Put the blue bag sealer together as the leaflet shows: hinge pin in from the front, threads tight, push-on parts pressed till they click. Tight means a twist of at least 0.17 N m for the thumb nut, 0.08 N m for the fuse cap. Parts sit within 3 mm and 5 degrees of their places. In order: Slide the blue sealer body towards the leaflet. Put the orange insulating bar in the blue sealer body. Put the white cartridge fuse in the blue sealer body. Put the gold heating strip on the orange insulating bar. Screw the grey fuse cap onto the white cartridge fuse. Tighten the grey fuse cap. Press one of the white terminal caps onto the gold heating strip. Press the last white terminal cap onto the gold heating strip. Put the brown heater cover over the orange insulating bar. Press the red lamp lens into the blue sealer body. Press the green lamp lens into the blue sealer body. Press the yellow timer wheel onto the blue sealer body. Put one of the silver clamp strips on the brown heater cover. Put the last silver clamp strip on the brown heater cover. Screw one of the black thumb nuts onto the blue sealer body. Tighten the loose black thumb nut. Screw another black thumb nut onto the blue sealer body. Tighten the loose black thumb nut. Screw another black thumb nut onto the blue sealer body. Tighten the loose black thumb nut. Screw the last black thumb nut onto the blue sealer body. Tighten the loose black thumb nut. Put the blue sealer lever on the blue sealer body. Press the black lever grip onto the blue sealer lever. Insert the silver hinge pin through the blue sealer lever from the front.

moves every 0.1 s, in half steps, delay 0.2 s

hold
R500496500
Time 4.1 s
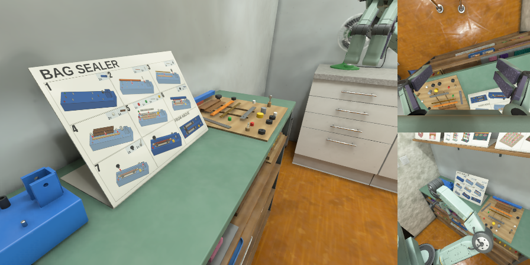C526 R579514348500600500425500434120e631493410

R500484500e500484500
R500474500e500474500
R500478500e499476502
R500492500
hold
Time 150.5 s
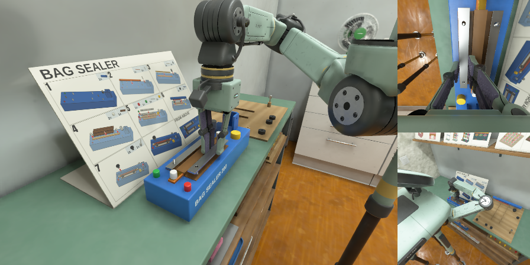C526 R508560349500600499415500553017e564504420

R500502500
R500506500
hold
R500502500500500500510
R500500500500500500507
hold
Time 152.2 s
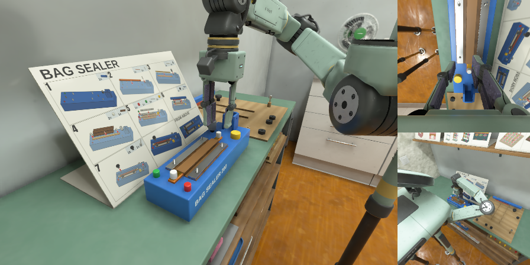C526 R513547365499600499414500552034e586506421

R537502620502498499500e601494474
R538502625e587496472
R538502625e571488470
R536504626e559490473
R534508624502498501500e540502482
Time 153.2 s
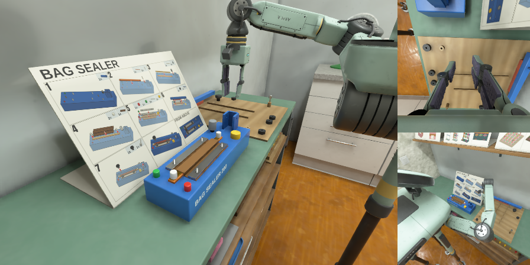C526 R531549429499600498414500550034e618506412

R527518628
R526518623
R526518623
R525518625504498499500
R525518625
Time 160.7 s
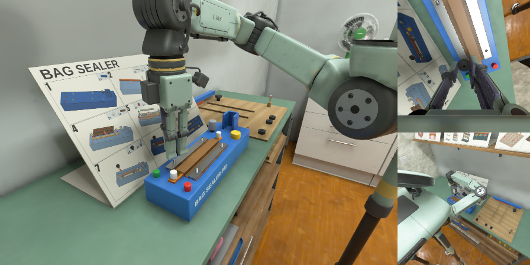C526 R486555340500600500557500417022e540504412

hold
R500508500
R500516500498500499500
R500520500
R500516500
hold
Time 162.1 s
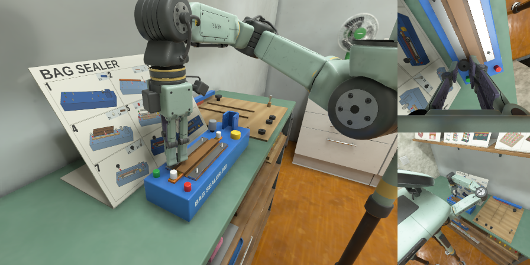C526 R486559340500600499556499417022e540506412

R500504500500614500500e509478496
R500504500500618500500e507486498
R500504500500620500500e502500501
R500504500500620500500e502498501
R500504500500622500500e499502502
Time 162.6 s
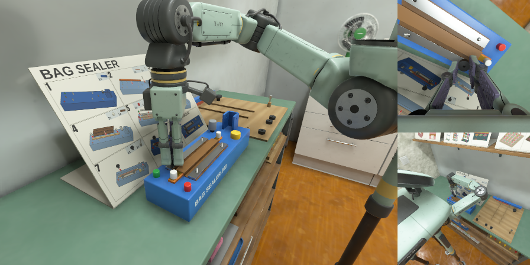C526 R486559340500600499475499403022e542501412

R501504498500622500500e501494498
R501504498500622500500e498502499
R501504498500622500500e500498500
R501506498500620500500e496508501
R501506498500622500500e497498497
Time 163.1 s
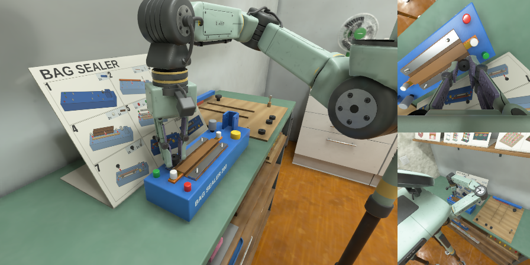C526 R486559340499600500403499477022e542501411

R499506498500622500500e496506501
R499506498500620500500e497496497
R499506498500620500500e496506501
R499506498500622500500e500496500
R498506499500620500500e496506501
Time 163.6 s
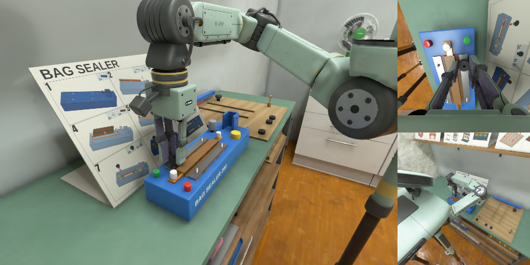C526 R486560340500600501434499575022e541501411

R498506499500620500500e500498500
R498506499500618500500e498506501
R498506499500622500500e499498498
R498506499500622500500e498508501
R498506499500622500500e502498501
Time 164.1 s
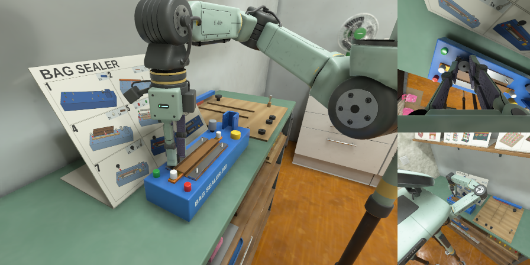C526 R486560340501600501534499594022e541500411

R498506499500620500500e498506501
R498506499500620500500e502494499
R498506499500620500500
R498506499500614500500e515460490
R500506500500570500500
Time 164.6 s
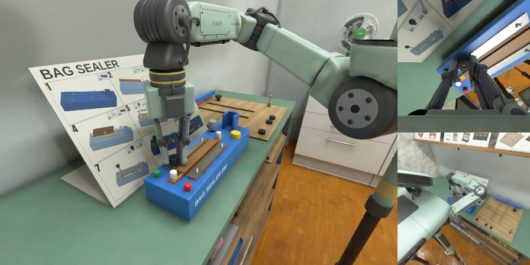C526 R486560340501600500599499513022e542498410

R500506500500528500510
R500506500500506500509
hold
hold
R500500500500492500500
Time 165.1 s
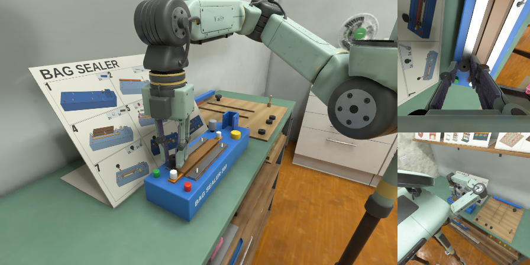C526 R485560340501600500596499470031e543494409

R498500499500452500500
R498498499500408500500
R500500500500384500500e482550514
R501500498500380500500
R501500498500380500500
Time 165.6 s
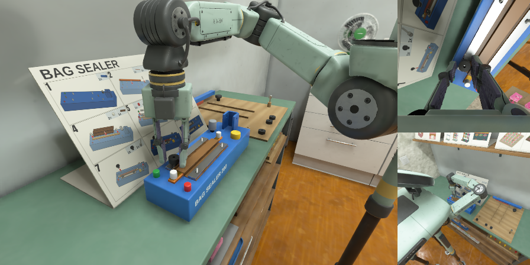C526 R485560340501600500599499514031e541501411

R501500498500380500500e482548505
R502500501500382500500
R502500501500380500500e491532504
R500500500500380500500e496506499
R500500500500382500500
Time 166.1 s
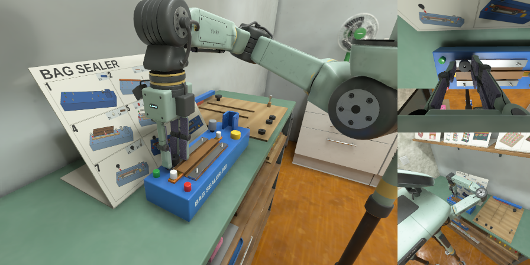C526 R486560340501600500533500595031e537512413

R502500501500380500500e502500501
R502500501500378500500e502500501
R500498500500382500500e503500503
R500500500500380500500e503502503
R499500502500378500500e501506502
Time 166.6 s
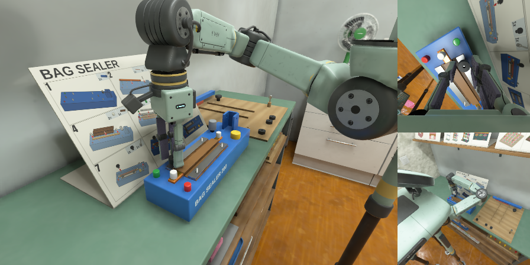C526 R486560340500600501432499573031e537513413

R499500502500380500500e506494502
R500500500500382500500
R500500500500378500500e501504502
R500500500500378500500e501504502
R499500502500382500500e500502500
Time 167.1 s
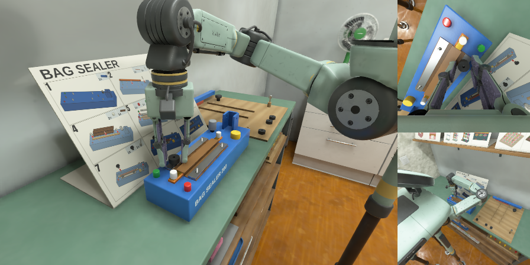C526 R486560340499600500404499473031e537514413

R499500502500382500500e504496501
R498500499500380500500
R498498499500378500500e499494498
R498500499500388500485e500498500
R500500500500428500500
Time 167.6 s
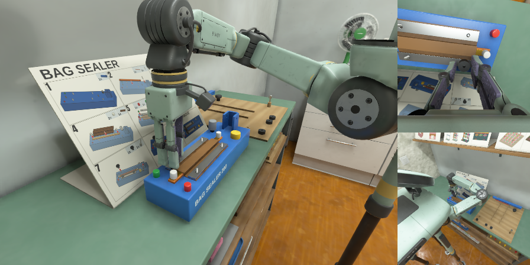C526 R486560340500600499480499402031e537514413

hold
hold
hold
R500500500500500500492
R500500500500508500500
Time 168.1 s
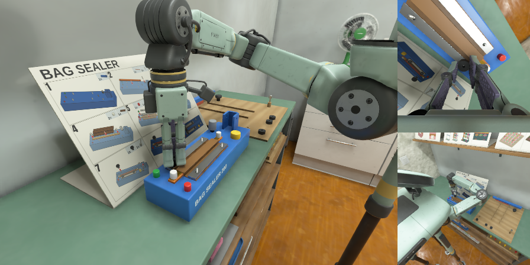C526 R486560340500600499522499402023e537515413

R500500500500548500500
R500500500500592500500
R502500501500614500500
R502500501500620500500
R502500501500622500500
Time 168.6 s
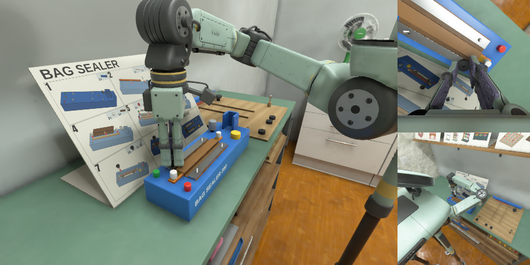C526 R486560340500600499479499402022e539509413

R502500499500620500500
R502500499500620500500e505478495
R502500499500620500500e501492498
R501500498498622499500e498502499
R501500496498622499500e499496498
